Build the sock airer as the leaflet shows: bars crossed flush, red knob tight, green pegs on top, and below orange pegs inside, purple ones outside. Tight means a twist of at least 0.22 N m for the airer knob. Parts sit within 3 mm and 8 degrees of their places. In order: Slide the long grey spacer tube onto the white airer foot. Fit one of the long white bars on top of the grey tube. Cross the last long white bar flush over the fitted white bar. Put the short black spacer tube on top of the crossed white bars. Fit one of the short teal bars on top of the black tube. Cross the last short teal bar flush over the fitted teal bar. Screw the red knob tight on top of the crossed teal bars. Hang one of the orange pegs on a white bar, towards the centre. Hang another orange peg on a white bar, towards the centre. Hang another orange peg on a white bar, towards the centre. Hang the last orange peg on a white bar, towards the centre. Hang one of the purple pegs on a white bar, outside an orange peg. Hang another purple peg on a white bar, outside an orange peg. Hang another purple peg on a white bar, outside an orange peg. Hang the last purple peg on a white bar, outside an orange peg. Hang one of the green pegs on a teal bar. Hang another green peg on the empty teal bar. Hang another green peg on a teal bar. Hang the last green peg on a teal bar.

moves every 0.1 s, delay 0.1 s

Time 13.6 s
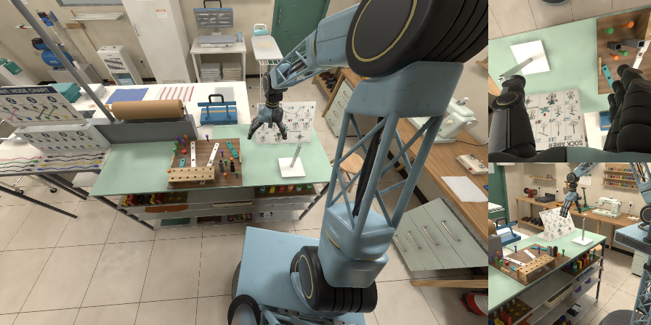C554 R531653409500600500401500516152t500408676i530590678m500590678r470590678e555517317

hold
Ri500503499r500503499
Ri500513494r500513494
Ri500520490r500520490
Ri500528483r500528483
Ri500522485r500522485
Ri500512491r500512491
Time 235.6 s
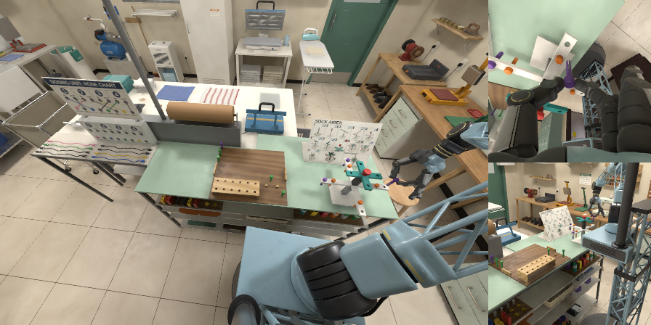C554 R693678355466593488528498404014t500479675i530601675m500517678r470595676e651552289

R508509505501508499500e507508499
R502503502e503503497
hold
hold
hold
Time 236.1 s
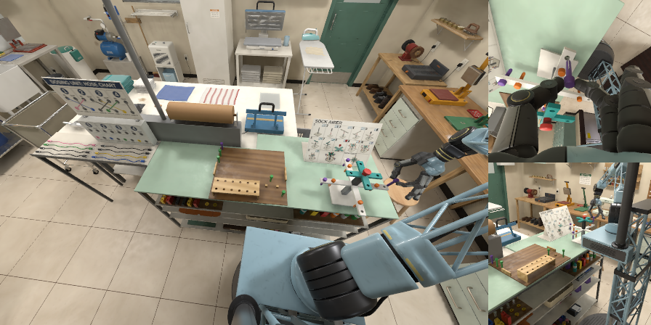C554 R695680357466594492521499402014t500479675i530601675m500517678r470595676e653554289

hold
R498506502498500498500
R496512504497500497500
R495515504
R498516501
R500522499
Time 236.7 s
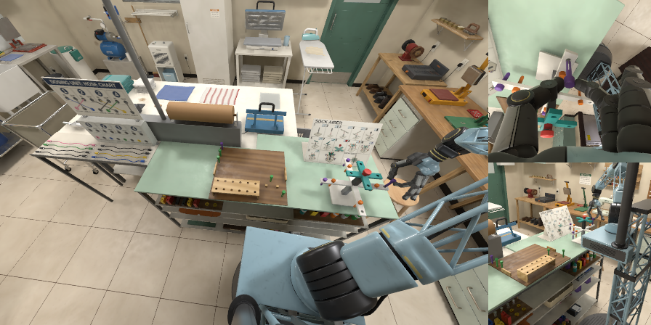C554 R694685358469594489521496402014t500479675i530601675m500517678r470595676e654556292

R500528500e509515504
R499527502e509515504
R500522500e507512503
R500512500e503506502
hold
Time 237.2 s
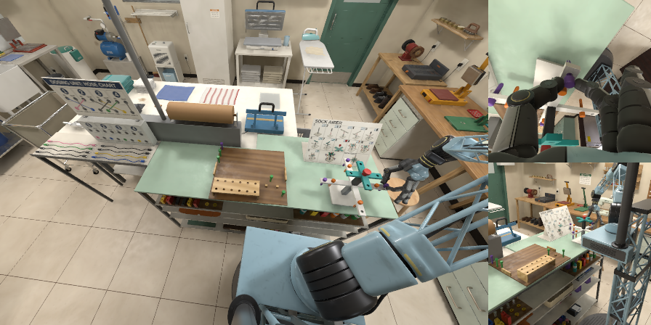C554 R694698358468594489521496402014t500479675i530601675m500517678r470595676e657563295

hold
hold
Rt500507498i500506497m500488495
Rt500502500i500502499m500496499
Rt500499500i500499500m500501500
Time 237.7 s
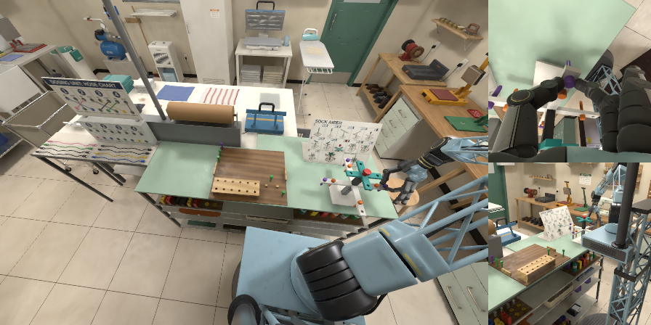C554 R694698358469594489521496402015t500479675i530604673m500518678r470595676e657562295

hold
Rt500499500i500498501
R500498500t500499500m500500499
R500489500t500496500i500506497m500504500r500507497
R499476500500499500500t500491500i500511493m500509500r500513493
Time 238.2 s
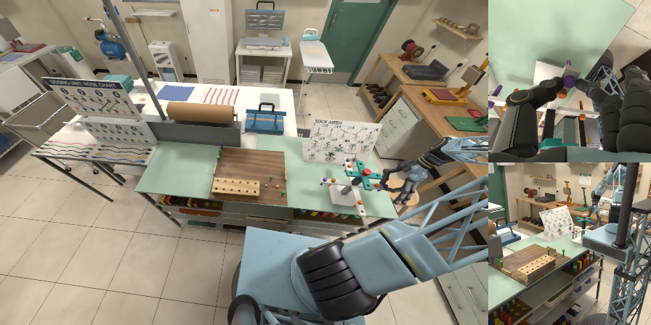C554 R694696358469594489521496402019t500477675i530602674m500520678r470596675e656561294

R494461503500492500500t500488500i500513491m500511500r500520489e487480497
R487451507500483500500t500487500i500510493m500512500r500520487e483475499
R480446512500474500500t500489500i500510492m500510500r500515489e479473503
R473447515500468500500t500493500i500510492r500509493e476473507
R465456518499465501500i500505495r500505495e475476509
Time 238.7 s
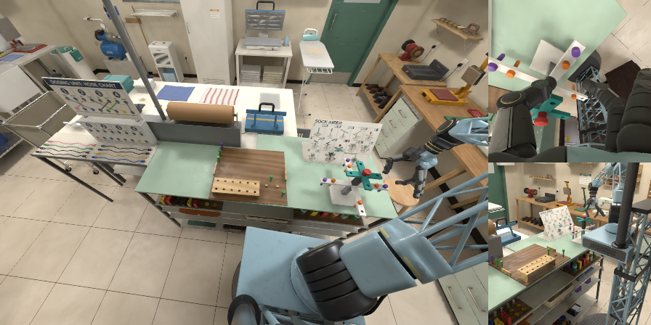C554 R687672362475595480553496415050t500462676i530618663m500535678r470621660e647548294

R458468519499464501500i500505496r500503497e476479511
R451481520499464501500i500504496e476482512
R444491521499465500500e477484513
R438499522499465500500e477487516
R436504523500465501500e478489518
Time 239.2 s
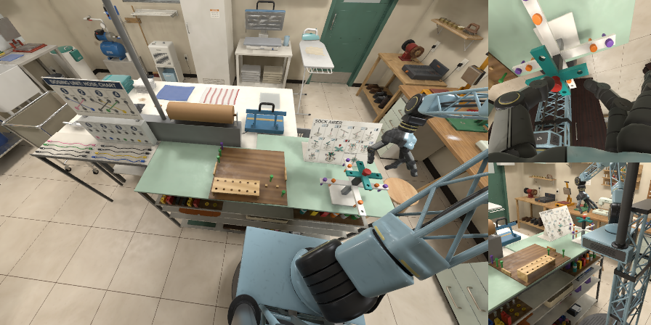C554 R661663372492594468593496464052t500461676i530624657m500537678r470624657e634538301

R435507522500465501500e479492519
R435507522500466500500e479493519
R434507521500466500500e479495520
R434507521500466501500e479497521
R435507521500466501500e479499522
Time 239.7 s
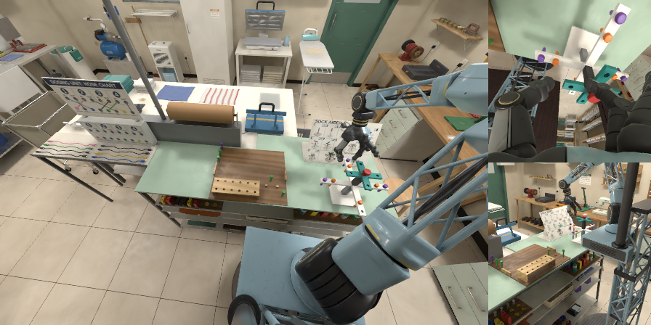C554 R627667383512594468596496527052t500461676i530624657m500537678r470624657e623535311

R436507521500466501500e480501522
R435508521500465501500e480502523
R435508521500465500500e479503524
R435507521500466500500e479504524
R436507520500466501500e479506524
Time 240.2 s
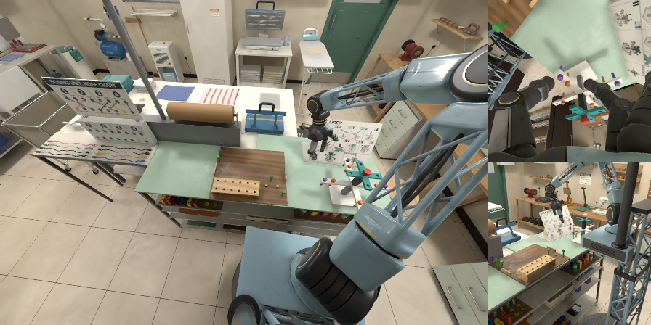C554 R594671395529594481562497579052t500461676i530624657m500537678r470624657e612536323

R436507520500466501500e479507524
R436508520501466501500e479508525
R436508521501465500500e479510525
R441507519501467500500e480510523
R462504511500480500500
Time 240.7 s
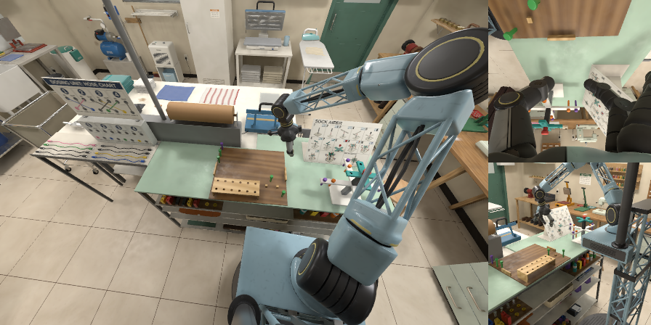C554 R561675405535594501504498600052t500461676i530624657m500537678r470624657e601541337

R486501504500493501500
hold
hold
hold
hold
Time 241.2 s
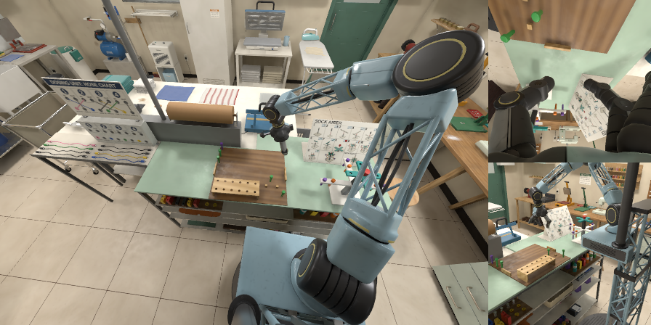C554 R557675407534594503498498600052t500461676i530624657m500537678r470624657e599542338

R475503508500486500500
R450506516500472500500e482512519
R434508521500465500500e478517524
R435507521501465500500e479518524
R438506521501465500500e479517523
